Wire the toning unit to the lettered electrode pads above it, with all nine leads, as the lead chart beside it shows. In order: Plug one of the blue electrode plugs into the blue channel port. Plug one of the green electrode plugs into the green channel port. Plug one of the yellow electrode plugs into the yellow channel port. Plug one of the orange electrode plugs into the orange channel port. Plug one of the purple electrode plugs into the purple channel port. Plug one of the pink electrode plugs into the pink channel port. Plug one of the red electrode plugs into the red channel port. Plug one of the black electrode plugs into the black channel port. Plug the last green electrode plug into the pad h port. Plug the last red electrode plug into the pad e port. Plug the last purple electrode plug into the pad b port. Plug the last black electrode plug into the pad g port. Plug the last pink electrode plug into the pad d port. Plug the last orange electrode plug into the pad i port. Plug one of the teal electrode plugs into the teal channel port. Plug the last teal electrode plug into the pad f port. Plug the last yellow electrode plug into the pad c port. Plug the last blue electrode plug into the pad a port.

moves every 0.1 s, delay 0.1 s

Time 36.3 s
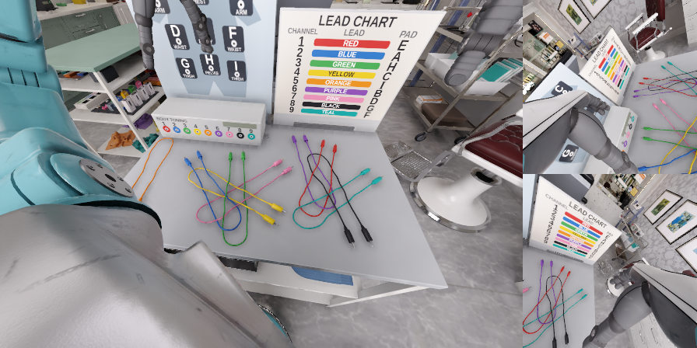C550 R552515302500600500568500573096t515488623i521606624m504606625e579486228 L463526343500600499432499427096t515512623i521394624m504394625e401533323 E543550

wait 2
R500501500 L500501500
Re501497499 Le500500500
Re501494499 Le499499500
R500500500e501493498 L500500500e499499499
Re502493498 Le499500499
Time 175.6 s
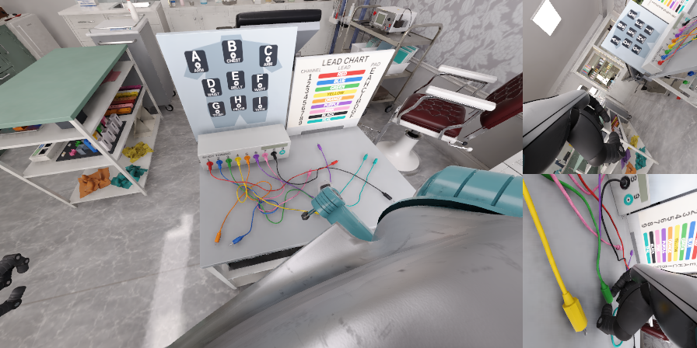C552 R568650336553585501498499600007t517531605i518562606m506543574e582605250 L378605263476584549498550413013t518473607i517433608m507457574e432607173 E467552

R494504499i499505503
R489504500t501496502i499505503
R486504500e494504506
R486505500e497502507
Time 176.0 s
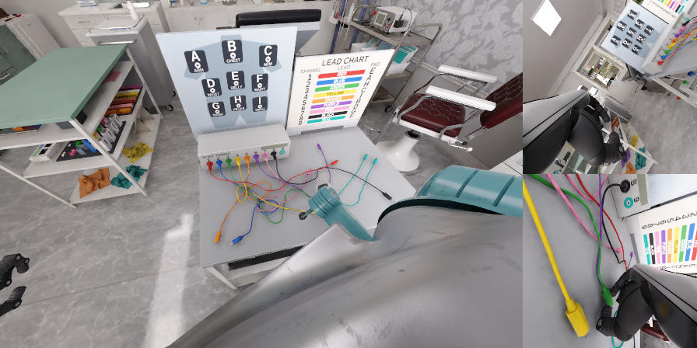C552 R565650336553585502498499600011t517528607i517565608m506543574e581606250 L378605263476584549498550413013t518473607i517433608m507457574e432607173 E467552

R490505499e499501505
Rt501502500i500499500
R498505499t501505498i501496498m500500498
Rt501507497i501493497m500500497
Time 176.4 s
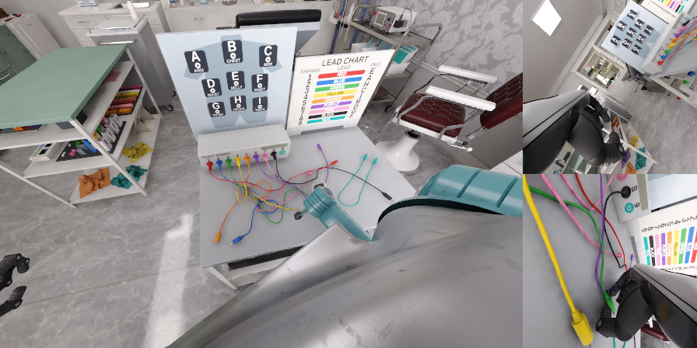C552 R562650336553585502498499600011t516528607i517566608m506543574e580607252 L378605263476584549498550413013t518473607i517433608m507457574e432607173 E467552

Rt501507497i501493497m500500497
Ri501495499m500500497
Rt501502500m500500497
Rm500500497
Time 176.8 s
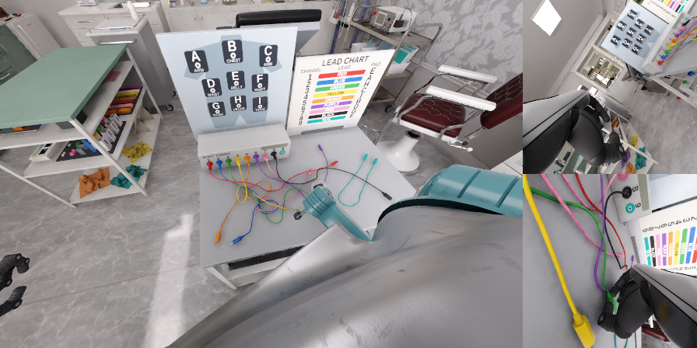C552 R562651336553585502498499600002t517535604i518561605m506543570e580607252 L378605263476584549498550413013t518473607i517433608m507457574e432607173 E467552

Rt501508497i501491497m500500497
Rt502515493i503485493m500500497
Rt502516492i503484492m500500497
Ri503483492m500500497
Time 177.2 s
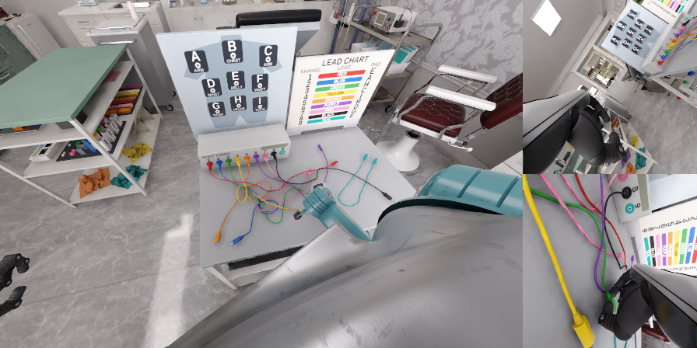C552 R562651336553585502498499600001t518536605i518561606m506544566e580607252 L378605263476584549498550413013t518473607i517433608m507457574e432607173 E467552

Rt502516491m500501498
Rt502517490i503483491m500501498
Ri502483490
hold
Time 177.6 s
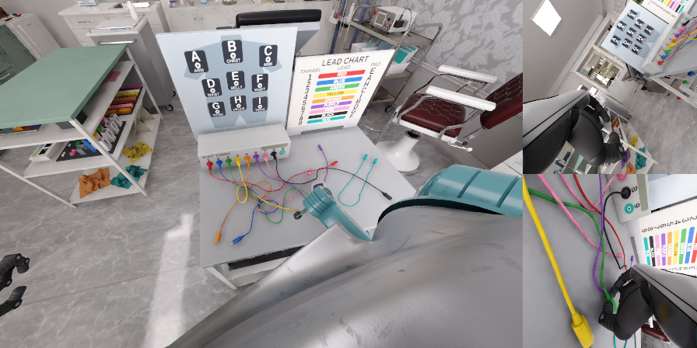C552 R562650336553585502498499600001t518536605i519560607m506544563e580607252 L378605263476584549498550413013t518473607i517433608m507457574e432607173 E467552

R500502498
R497491501499498500500
R493477506499495500500
R486464515499487502500t502516491i501484491m500501499
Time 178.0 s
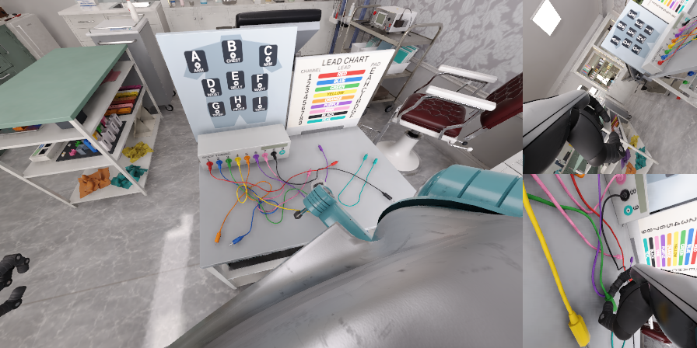C552 R561648337552585502496500600001t518536605i520560607m506545563e580607252 L378605263476584549498550413013t518473607i517433608m507457574e432607173 E467552

R480460522499479503500t502512494i501487493
R476461527499477503500t501508496i499491495m500501499
R474464530499478503500t502510495i499490494
R471467533499478503500t502512494i499488493
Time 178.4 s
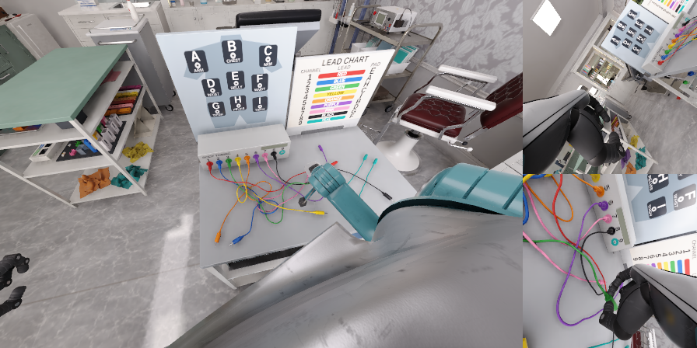C552 R552631347546587516468500595001t517536605i520559608m506546562e585606263 L378605263476584549498550413013t518473607i517433608m507457574e431607173 E467552

R470470534499478504500t503514492i503486491e504491550
R469474536498478504500t503516490i504484490m500499501e501489550
R468478537498477503500t503518489i504483489
R469482536498476503500
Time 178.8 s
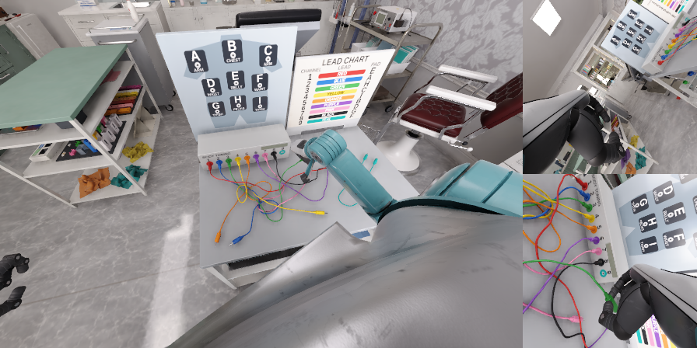C552 R538619363535589527438500579001t518536605i518559607m506545562e586602284 L378605263476584549498550413013t518473607i517433608m507457574e431607173 E467552

R471487534497475504500
R476491529497476504500t502517490
R482494523497479503500
R490497513498487502500
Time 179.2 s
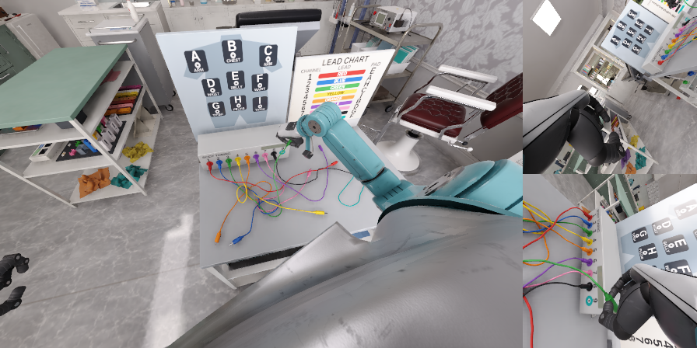C552 R526613376521592534415500552000t517536605i518559607m506545563e585595301 L378605263476584549498550413013t518473607i517433608m507457574e431607173 E467552

hold
hold
Rt501514493i503486492m500501499
Rt500510495i502490494m500501498 B500499501
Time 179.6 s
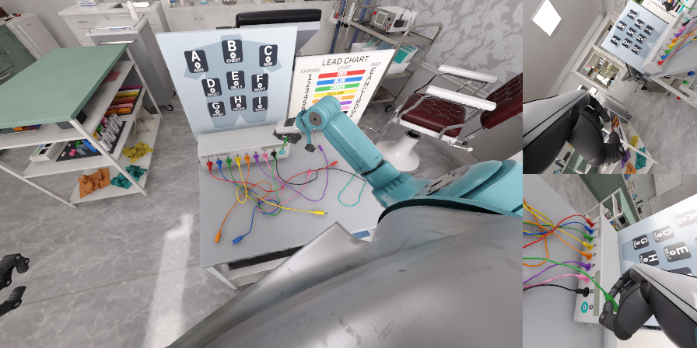C552 R524613378517592534411500545000t517536605i518559607m506545563e584593305 L378605263476584549498550413013t518473607i517433608m507457574e431607173 E467552

Rt500507497i502492496m500501499 B497494509
B491484525
B485473542
B481464555
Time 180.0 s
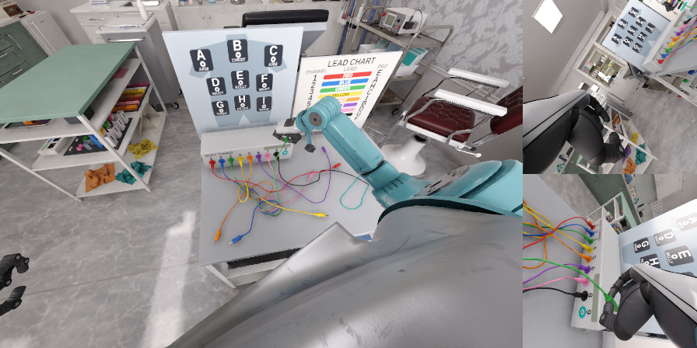C552 R525613378518592534411500546001t516536605i519559608m506546562e585593304 L379605263476584549498550413013t518473607i517433608m507457574e430607174 E467552

R501500500 B479459562
B479459563
B481462558
B484469547
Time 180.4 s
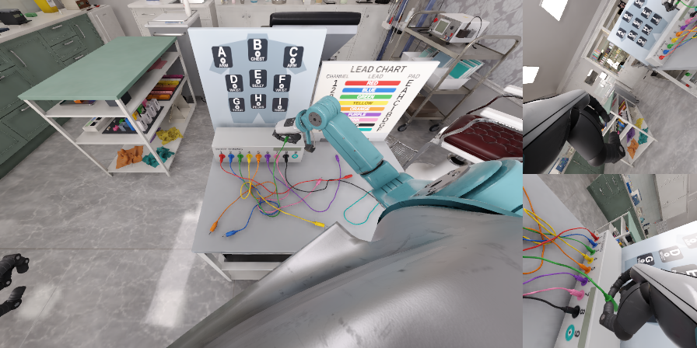C552 R524613378517592534411500546001t516536605i519559608m506546562e583593303 L378605263476584549498550414013t518473607i517433608m507457574e428607174 E467552

B489479533
B495490516
hold
hold
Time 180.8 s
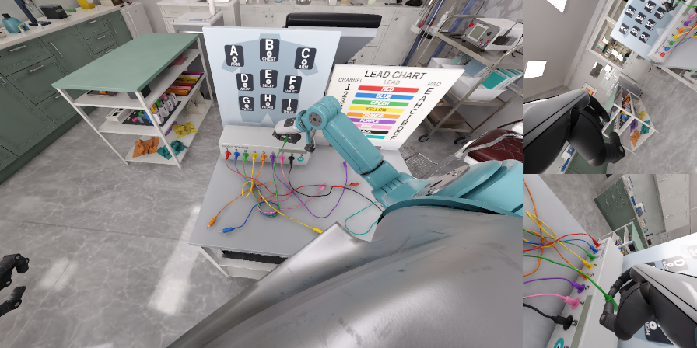C552 R524613378517593534411500546001t516536605i519559608m506546562e584593305 L378605263475584549498550414013t518473607i517433608m507457574e431607173 E467552

hold
hold
hold
hold
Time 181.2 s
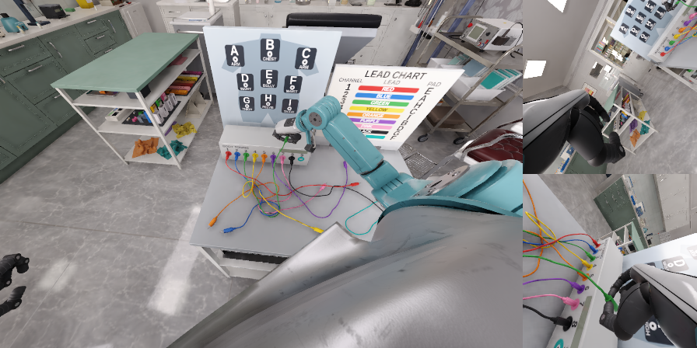C552 R524613378517592534411500546001t516536605i519559608m506546562e584593305 L378605263476584549498550413013t518473607i517433608m507457574e431607173 E467552

R490493510499494500500
R480486522499488501500
R473481533498485501500t501508496i501491495m500499501
R470480538498485501500t501510495i501489494
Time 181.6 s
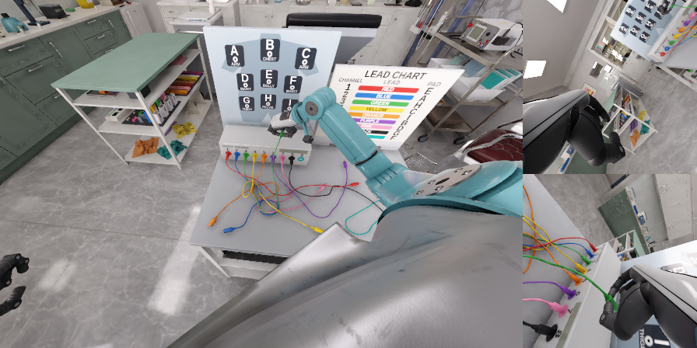C552 R518609385513593534406500535001t516536605i519559608m506546562e581590311 L378605263476584549498550413013t518473607i517433608m507457574e431607173 E467552

R472481541498485501500t501512493i502487492
R477485542499486500500t501514492i502486491
R484491538499490500500t502515491i502484490
R491496532500493501500t504516491
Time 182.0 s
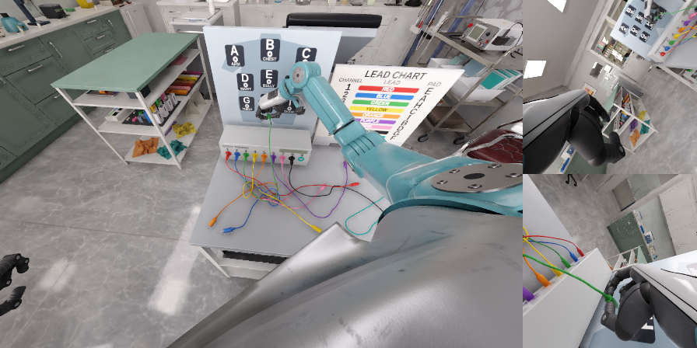C552 R507602402506594533401501515000t514538604i523558607m506545563e565579327 L378605263475584549498550413013t518473607i517433608m507457574e432607173 E467552

R497499519
Ri503483489
Rt505514492i503484489
Rt505510495i503487492m500501499
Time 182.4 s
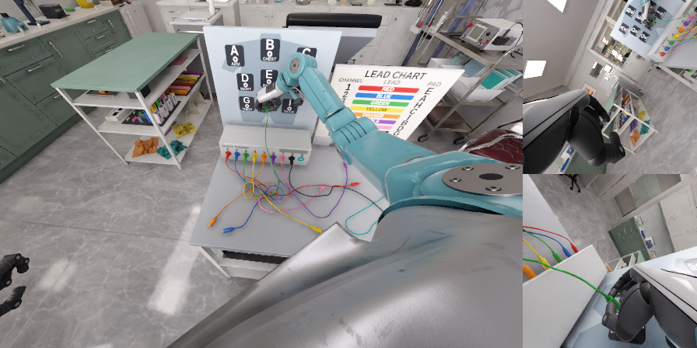C552 R505601409503594533401500510000t513537604i518559608m506545563e557573332 L378605263476584549498550413013t518473607i517433608m507457574e431607173 E467552

Rt504506498i502491495
Ri501492495
hold
Rm500499501
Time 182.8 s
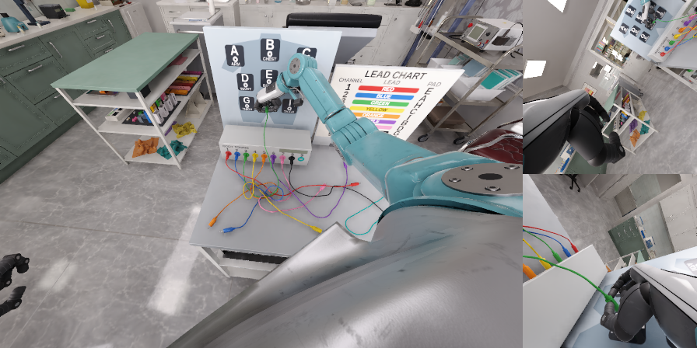C552 R505602409503594534401500510001t515536605i519559608m506546562e558573332 L378605263476584549498550413013t518473607i517433608m507457574e432607173 E467552

hold
hold
R503500503
R505499505
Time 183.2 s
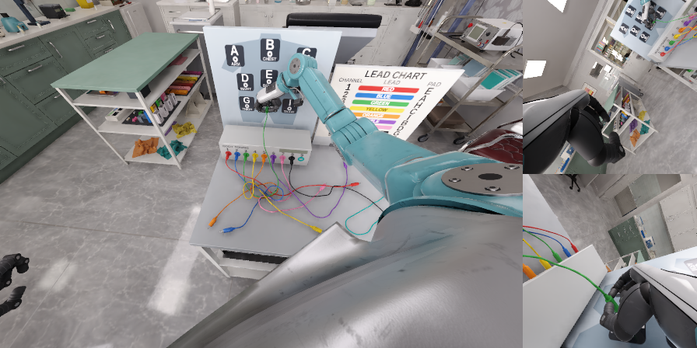C552 R506602409503594534401500510001t515536605i518559608m506545563e558573332 L378605263476584549498550413013t518473607i517433608m507457574e432607173 E467552

R504499503
hold
hold
hold
R498501501
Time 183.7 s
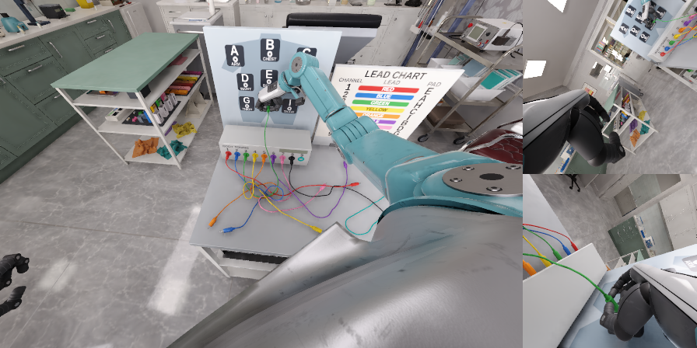C552 R507601410503594534401500510001t515536605i518559608m506545563e558572332 L378605263476584549498550413013t518473607i517433608m507457574e432607173 E467552

R497502502
R498502503
R500501503
R500499503
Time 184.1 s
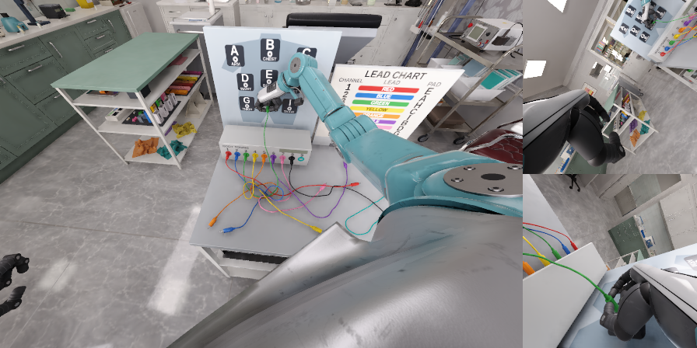C552 R506602411503594534401500510001t515536605i518559608m506545563e557572332 L378605263476584549498550413013t518473607i517433608m507457574e432607173 E467552

R500499504
R500501503
R499501502
R499502502
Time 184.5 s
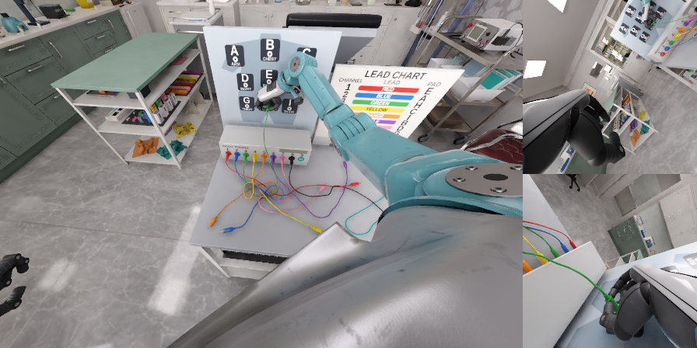C552 R506602412503594534401500510001t516536605i518559608m506545563e556571333 L378605263476584549498550413013t518473607i517433608m507457574e432607173 E467552

hold
R498501501
hold
R500500502501501499500
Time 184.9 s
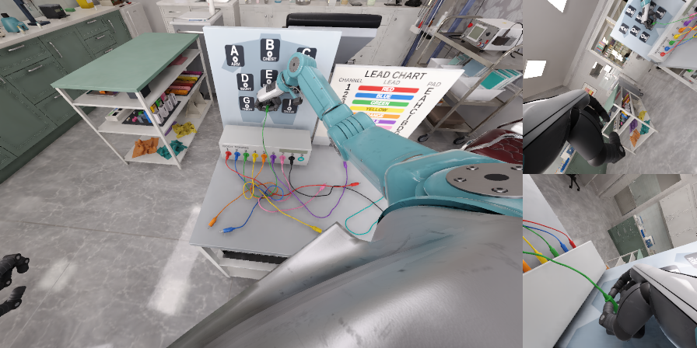C552 R506602413503594534401500511001t517535606i518558607m506545563e555570333 L378605263476584549498550413013t518473607i517433608m507457574e431607173 E467552

R501499503502502499500t500509495i502492495
R501498504503503499500t500511494i502490494
R501497504504504499500t500513493i502488493
Rt500515492i502487492
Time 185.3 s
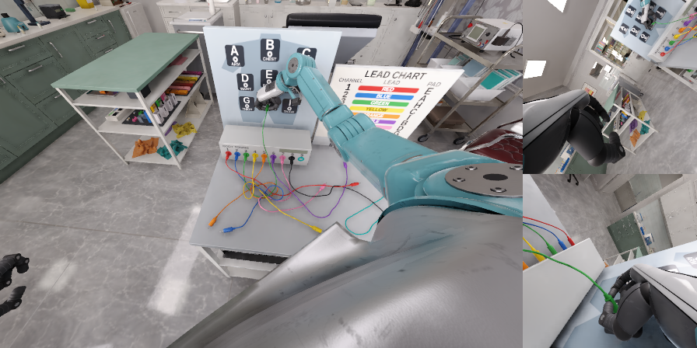C552 R506602414506593537401501514001t517535605i519558607m506545563e555571333 L378605263476584549498550413013t518473607i517433608m507457574e431607173 E467552

Rt500516491i503485491
R501499503t501518489i503483489
hold
Ri502484489
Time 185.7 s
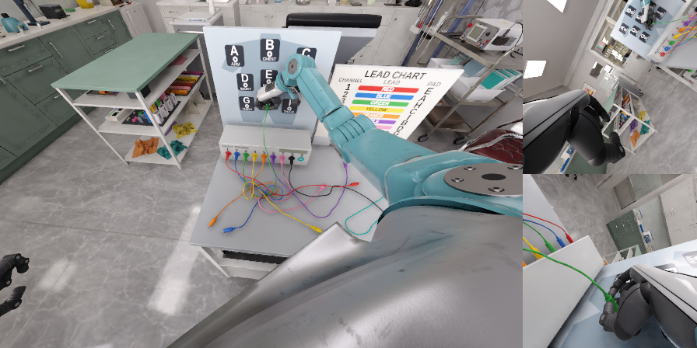C552 R506602414507592538401501515001t516536605i520558607m506545563e556572333 L378605263476584549498550413013t518473607i517433608m507457574e431607173 E467552

hold
R500499502
R501499506
R502499508501501501500
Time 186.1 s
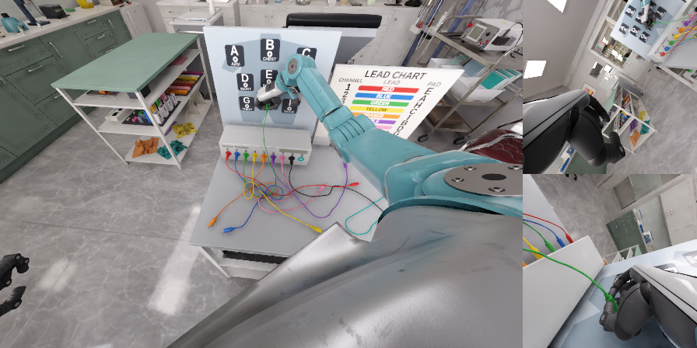C552 R506602414507592538401501515001t516536605i519558607m506545563e556572333 L378605263476584549498550413013t518473607i517433608m507457574e431607173 E467552

R502499509
R502499510
R503499512
R503499512t503517491
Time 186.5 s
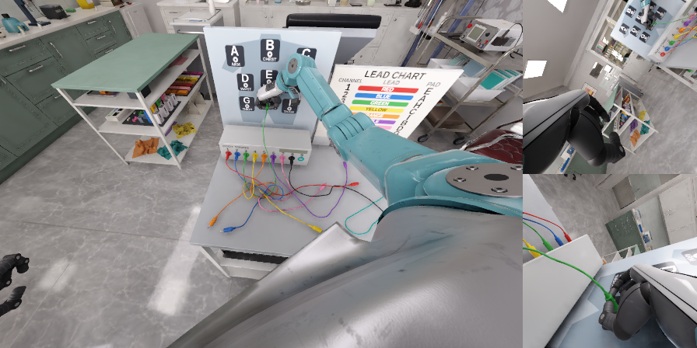C552 R506602416506592538401500516000t518536605i519558607m506545563e555571334 L378605263476584549498550414013t518473607i517433608m507457574e432607174 E467552

hold
R502499508
hold
hold
R501500502t500510496i501490495
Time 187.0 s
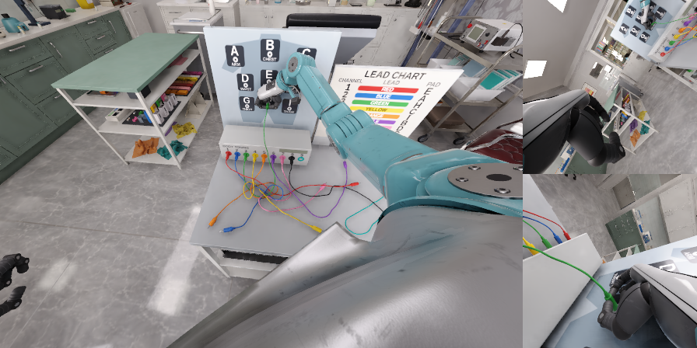C552 R507602417506592538401500515001t519536604i520558607m506545563e554569334 L378605263476584549498550414013t518473607i517433608m507457574e432607173 E467552

R500500498t500501500i500499500
R500500498t500499500i500501500
R500500499t500498500
Rt501498501i500501499
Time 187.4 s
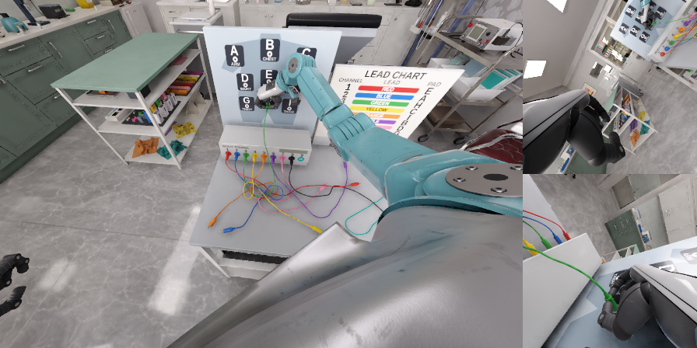C552 R506601416506592539401500516003t518534605i519560608m506545563e555571333 L378605263476584549498550413013t518473607i517433608m507457574e431607173 E467552

R500499499t501497501i500502499
R499492496t500493502i499506500m500499504
R500485492t499493501m500498507
R505479483t498496500i498504501m500498508
R514479474500502499500m500500506
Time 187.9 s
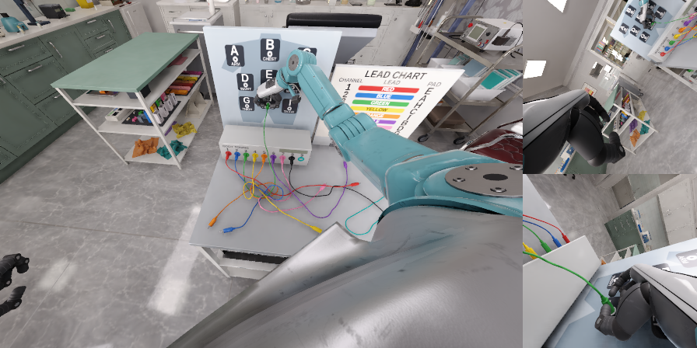C552 R506598414506592539401500516011t519528607i519565607m506544566e556571333 L378605263476584549498550413013t518473607i517433608m507457574e432607173 E467552

R528486466501511499500m500501505e538520481
R539496461502520499500
R546504460503523499500
R549510462502522499500
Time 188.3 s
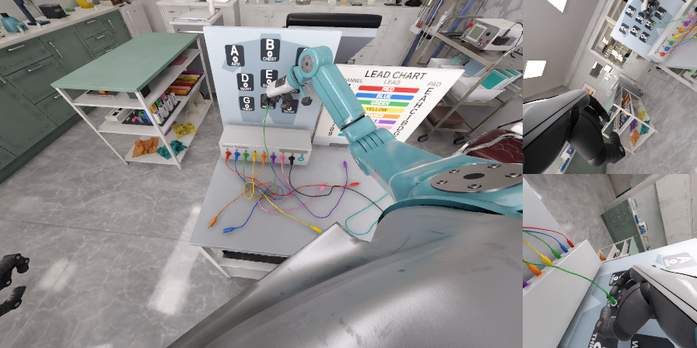C552 R517592401513591539405501531013t517527606i517566608m506544573e572578325 L378605263476584549498550413013t518473607i517433608m507457574e432607173 E467552

R550515464501520499500e543514461
R550518466501519499500e536515458
R551521468502518498500e531515454
R551522469502518498500e524515452
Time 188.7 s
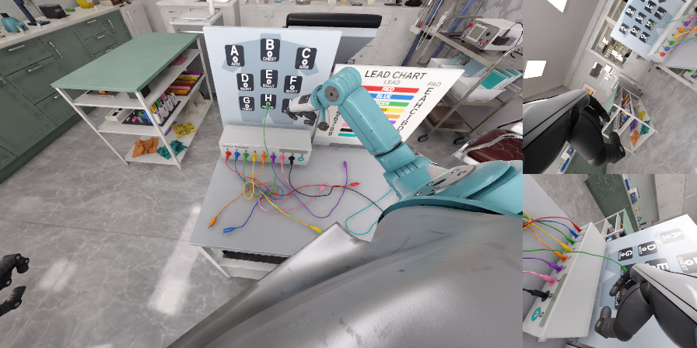C552 R539598385526590536419500558013t517527606i517566608m506544574e591585308 L378605263476584549498550414013t518473607i517433608m507457574e431607173 E467552

R550524470501518498500e517516450
R550526471501518498500
R551528472501518497500
R551530472501519497500
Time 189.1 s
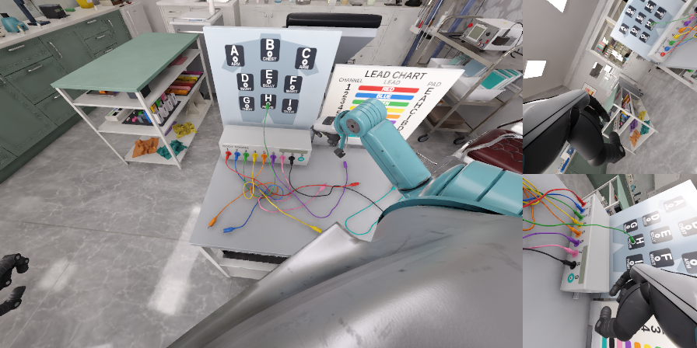C552 R560608372536588531436499577013t517527606i517566608m506544574e599592287 L378605263476584549498550414013t518473607i517433608m507457574e431607173 E467552

R549532473501520497500
R547534475501520497500
R543536477500520497500
R538537480500519497500
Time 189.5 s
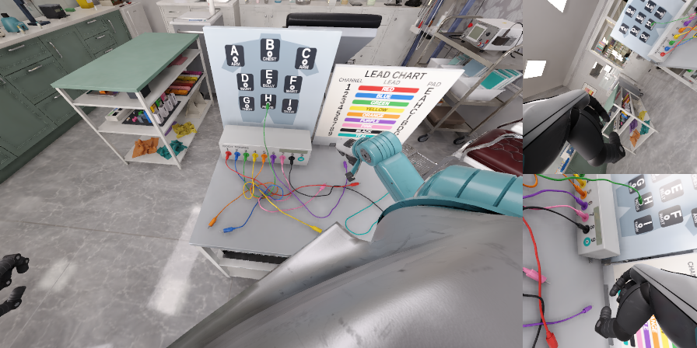C552 R582621360546586521460499592013t517527606i517566608m506544574e599597265 L378605263476584549498550413013t518473607i517433608m507457574e431607173 E467552

R528536485500513497500
R518532490
R508519495
hold
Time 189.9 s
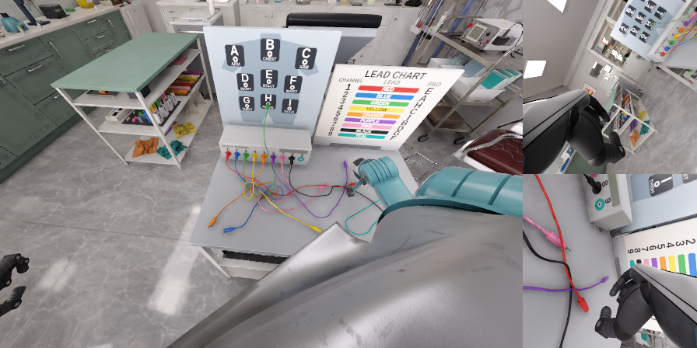C552 R595636353552585511478500598013t517527606i517566608m506544574e593600255 L378605263476584549498550413013t518473607i517433608m507457574e432607173 E467552

R500501500
hold
R500502500
R501513501
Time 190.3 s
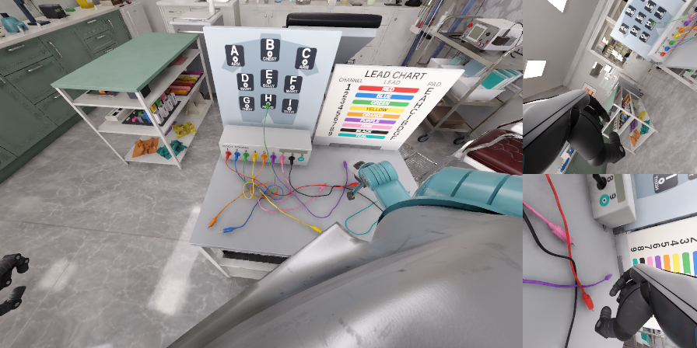C552 R595638353552585511478500598013t517527606i517566608m506544574e593600254 L378605263476584549498550413013t518473607i517433608m507457574e432607173 E467552

R502525502
R502528502
R501524501
R500517500
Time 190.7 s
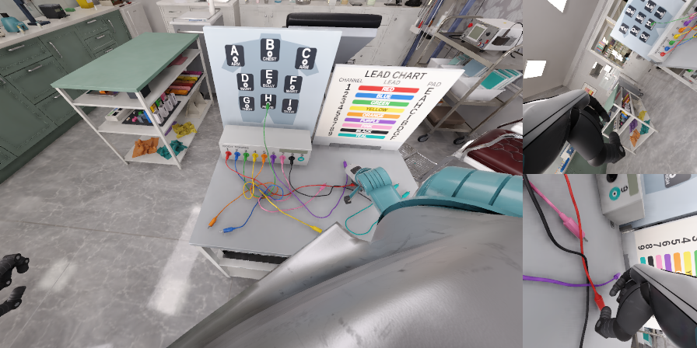C552 R596646353552585511478501598013t517527606i517566608m506544574e591601254 L378605263476584549498550413013t518473607i517433608m507457574e431607173 E467552

R499510499
R500505499
hold
hold
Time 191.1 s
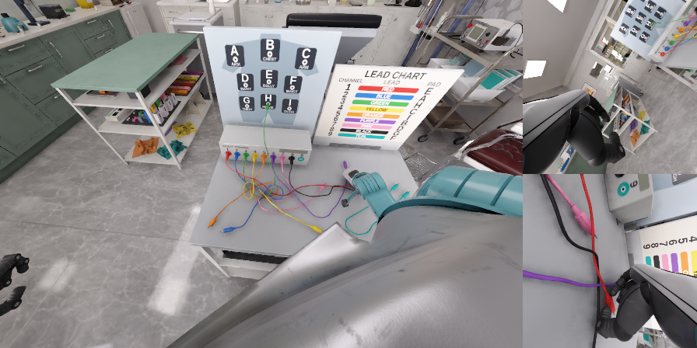C552 R596650354552584512478500598013t517527606i517566607m506544574e589602254 L378605263476584549498550413013t518473607i517433608m507457574e432607173 E467552

Rt501505501i501496501
hold
Rt501504500
Rt501503500i500495501
hold
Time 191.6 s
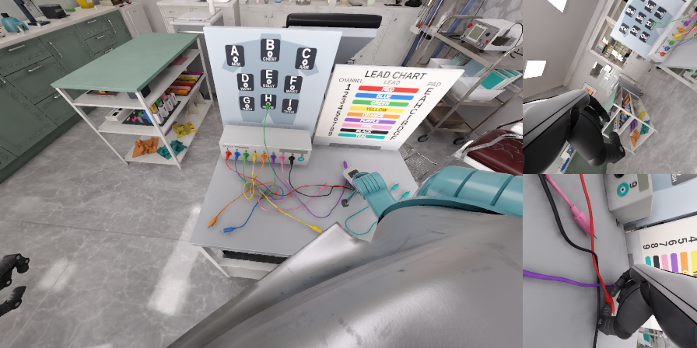C552 R596650354552585512478499598008t517531606i518563607m506544574e589602254 L378605263476584549498550413013t518473607i517433608m507457574e432607173 E467552

Ri500496500
Rt500502500i500495500
Rt500502500
Rt501499500i500500501
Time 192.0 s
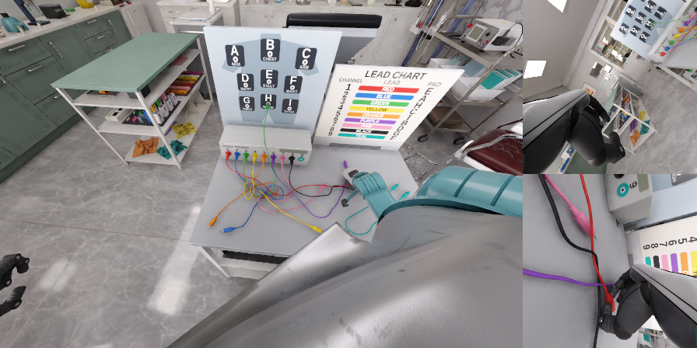C552 R596650354552585512478499598004t517533606i518560607m506544574e589602254 L378605263476584549498550413013t518473607i517433608m507457574e432607173 E467552

Rt501506497i501493497m500500499
Rt502514493i503487493m500500497
Rt503519490i504483490
R500505498i502483490m500500497
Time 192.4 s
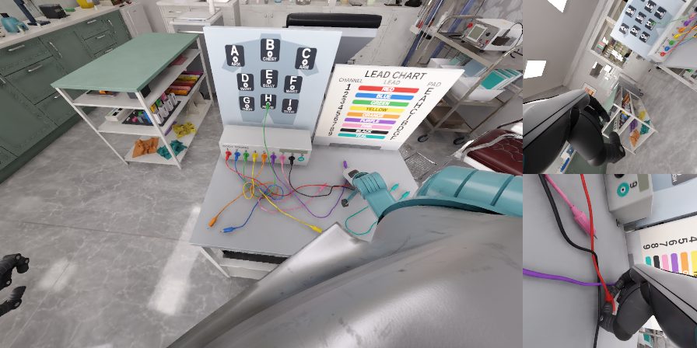C552 R596650354552585512478499598002t517534605i520558607m506544573e589602254 L378605263476584549498550413013t518473607i517433608m507457574e432607173 E467552

Rm500500497
Rm500500497
Rm500500497
Ri503483490m500500497
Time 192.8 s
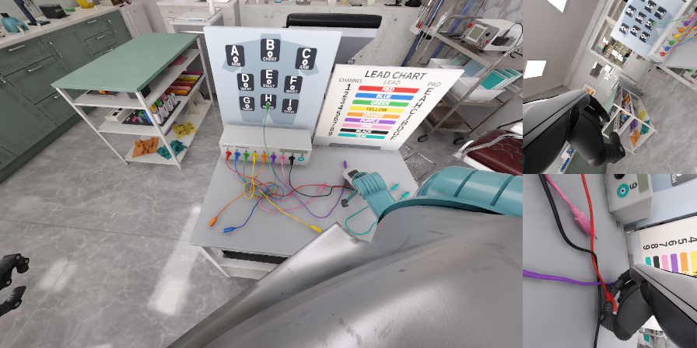C552 R596650354552585512478499598000t517536605i519558607m506544569e589602254 L378605263476584549498550414013t518473607i517433608m507457574e432607173 E467552

R501503499
R497491502499500500500t503517490m500500497
R490475505500498501500
R479460510502491502500t502514492i503485491m500500497
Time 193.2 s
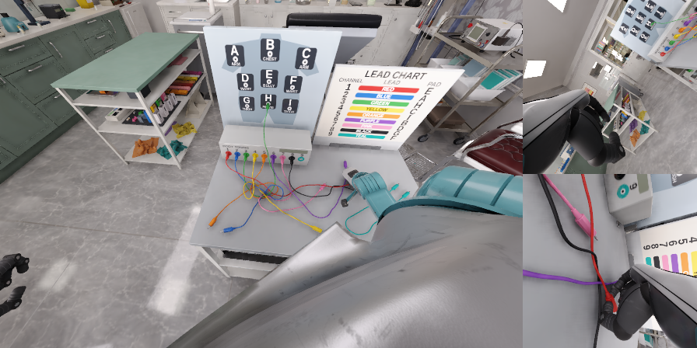C552 R595649354551585512478500598000t517536605i518558607m506544566e589602254 L378605263476584549498550413013t518473607i517433608m507457574e431607173 E467552

R471454513503484503500t501510495i502488494
R466454516504482504500t501508496i502490495m500501498
R463457518503482505500t501510495i502489494
R461458519503483505500t502513494i503487493
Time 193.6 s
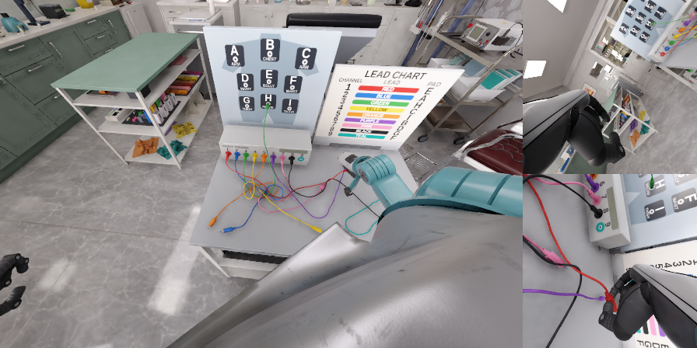C552 R583631359544586525460494591001t517535605i518558608m507544563e597598259 L378605263476584549498550413013t518473607i517433608m507457574e431607173 E467552

R459459520503484505500t502515492i503485491
R458461521502485505500t502514492
R458463522501485504500t502511495i502489494
R458465523501485504500t502513494i502487493
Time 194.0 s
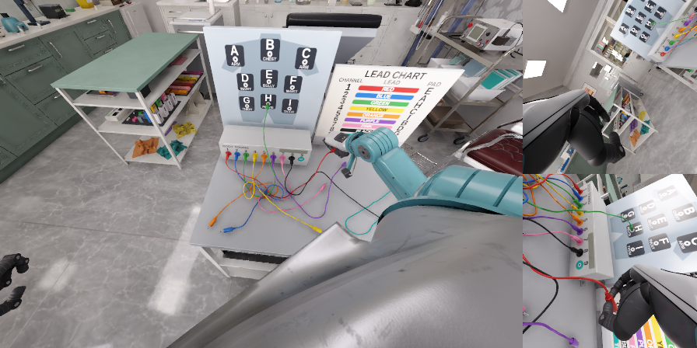C552 R565613368531587537439488579001t517536605i519558608m506545562e602593274 L378605263476584549498550413013t518473607i517433608m507457574e431607173 E467552

R457466524502485505500t503514492i503486491
R456468525502484506500t503516491i504484490m500500501
R455470526501484506500t503518489i504482488
R454472528500484505500
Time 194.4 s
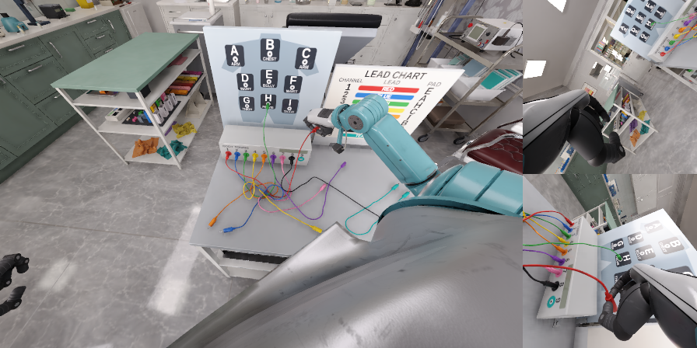C552 R546598379516588545424482562001t518535605i518558608m506545562e602586294 L378605263476584549498550413013t518473607i517433608m507457574e431607173 E467552

R454473529500483506500e481481544
R454476530501481507500e473487540
R454478532500480507500e465490538
R456481534499479507500e457491537
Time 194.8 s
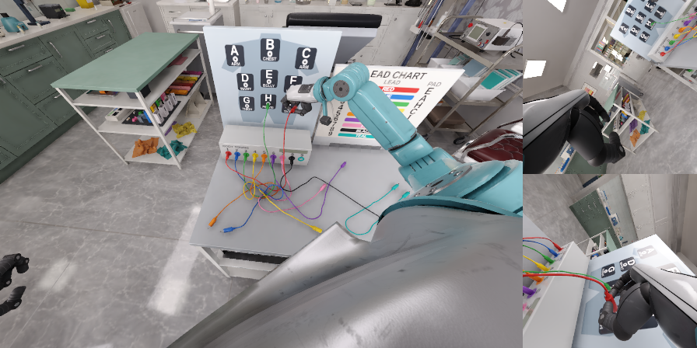C552 R525587391498589546412476542001t518536605i518558608m506545563e594577313 L378605263476584549498550413013t518473607i517433608m507457574e431607173 E467552

R459484534499478508500e451490535
R468490532499481507500
R477494529500486505500
R487497518501492502500
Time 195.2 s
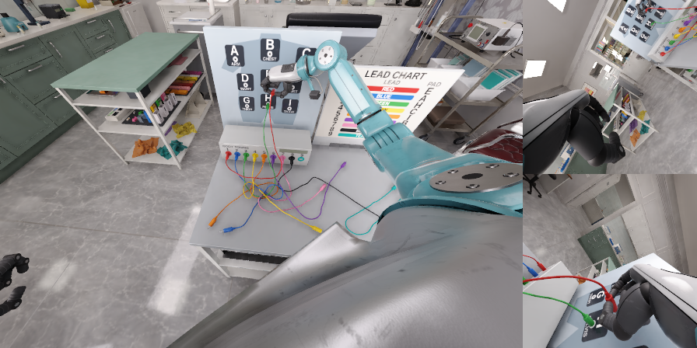C552 R508580405476588540406468515001t518536605i518558608m506545563e574572328 L378605263476584549498550413013t518473607i517433608m507457574e432607173 E467552

hold
R500500500500500500500t502517490i503483489
Rt502513493i503487492m500500499
Rt501508496i501491495m500501498
